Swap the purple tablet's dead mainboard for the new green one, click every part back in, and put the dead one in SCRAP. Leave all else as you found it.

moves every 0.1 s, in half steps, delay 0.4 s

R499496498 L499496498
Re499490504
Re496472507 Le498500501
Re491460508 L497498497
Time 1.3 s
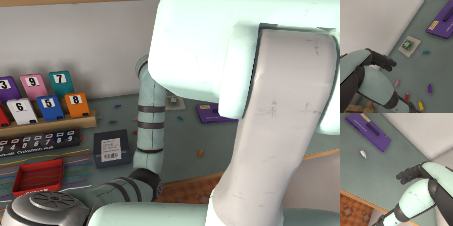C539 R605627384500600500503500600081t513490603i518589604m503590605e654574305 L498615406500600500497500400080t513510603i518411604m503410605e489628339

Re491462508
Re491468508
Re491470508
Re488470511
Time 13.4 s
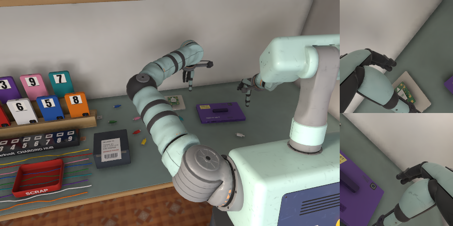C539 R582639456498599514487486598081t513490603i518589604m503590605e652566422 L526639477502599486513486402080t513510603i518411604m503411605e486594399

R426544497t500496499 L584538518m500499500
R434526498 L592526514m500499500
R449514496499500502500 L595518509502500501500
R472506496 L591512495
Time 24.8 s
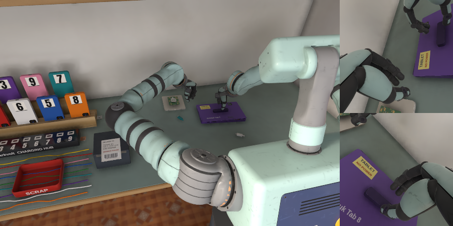C539 R563656462500600501488499599028t513519605i518560605m503559605e633578431 L527650466509600504433509427014t513474605i518447606m504448605e468613386

L487498482505526497500
L489498487503518497500
L496498493502510499500
hold
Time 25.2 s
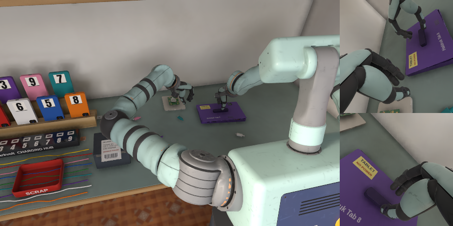C539 R563656462500600501488499599028t513519605i518560605m503559605e633578431 L523650461514599508417515447014t513474605i518447606m504448605e465617382

hold
hold
hold
R503498497
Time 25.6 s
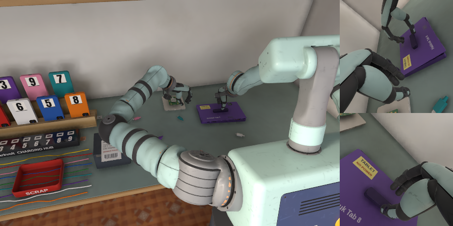C539 R563656462500600501488499599028t513519605i518560605m503559605e633578431 L522650459516598508413518455014t513474605i518447606m504448605e464619381

L503496497
R502498499
L502496499
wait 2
R503506497500496500500t500503500
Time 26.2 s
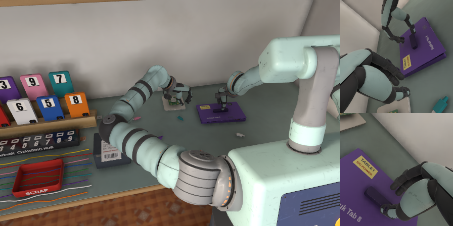C539 R563656462500600501488499599028t513519605i518560605m503559605e633578431 L522650459515598508413517455014t513474605i518447606m504448605e464619381

R504516495500494500500t500508499i500497500m500498500
R503520497t500501500i500499500m500499500
R502516499500498500500i500499500
R502510499
R501506496
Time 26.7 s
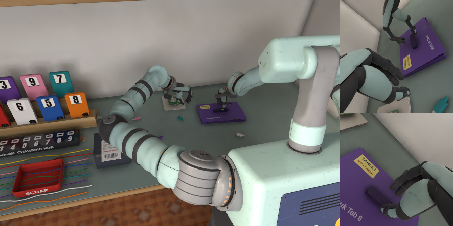C539 R564658462500600501485500599025t513521605i518559605m503559605e634579431 L522650459515598508413517455014t513474605i518447606m504448605e464619381

hold
hold
hold
Rt500505500i500496500m500495500
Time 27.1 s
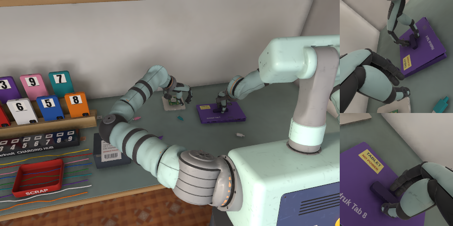C539 R564661462500600500484500599025t513521605i518558605m503558605e633581432 L522650459515598508413517455014t513474605i518447606m504448605e464619381

Ri500491500
Rt500505500i500493500
Rt500505500m500495500
Rt500505500i500501500
Rt500506498i500495499m500499499
R502498499t501513495i499490497m501497498
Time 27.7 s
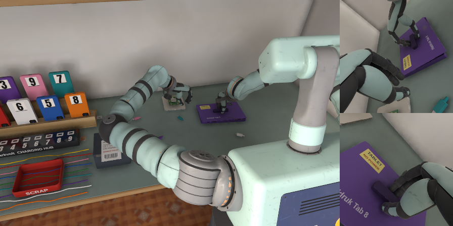C539 R564661462500600500484500599017t513524605i518553605m503554605e633582432 L522650459515598508413517455014t513474605i518447606m504448605e464619381

Rt502519492i499486495m501495497
Rt502518493
Rt502518493i500486495m500493498
hold
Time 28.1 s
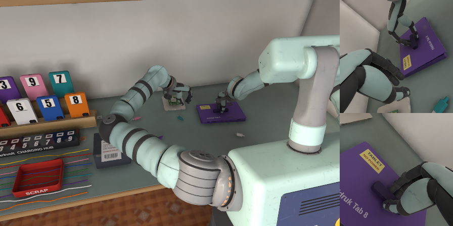C539 R564661462500600500484500599013t513527605i518552605m503552605e633582432 L522650459515598508413517455014t513474605i518447606m504448605e464619381

Rm500494498
hold
R501494498
R501492498
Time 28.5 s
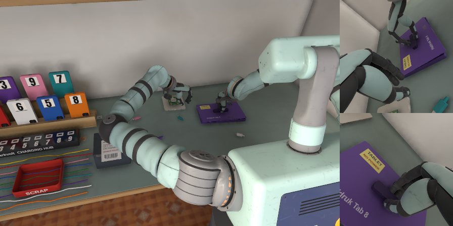C539 R564661462500600501484500599011t513528604i518551605m504552605e633582432 L522650459515598508413517455014t513474605i518447606m504448605e464619381

R502486499
R502478501
R499478516
R496484543
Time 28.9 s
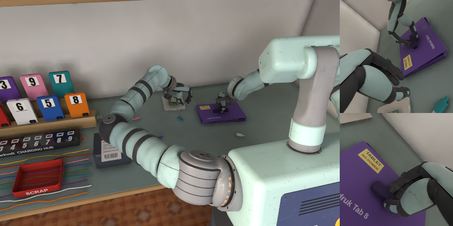C539 R564661462500600500484500599011t513528604i519550605m504551605e633581432 L522650459515598508413517455014t513474605i518447606m504448605e464619381

R493492567500502500500e484518506
R492496585
R489496595501502502500
R491498597501504502500
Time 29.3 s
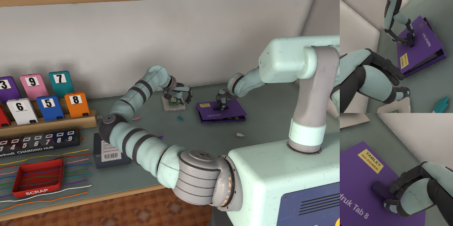C539 R563658465500600500484500599011t513527604i519550605m504551605e634581432 L522650459515598508413517455014t513474605i518447606m504448605e464619381

R492502587
R493512567
R496522543
R499526516
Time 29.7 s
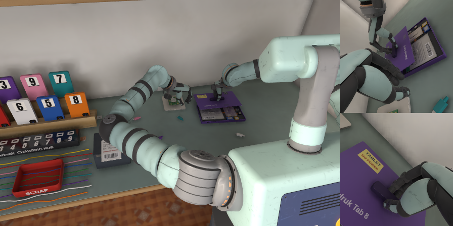C539 R561657484500600500486500599011t513528604i519550605m504551605e628588433 L522650459515598508413517455014t513474605i518447606m504448605e464619381

R502524501
R503514497
hold
R501498498
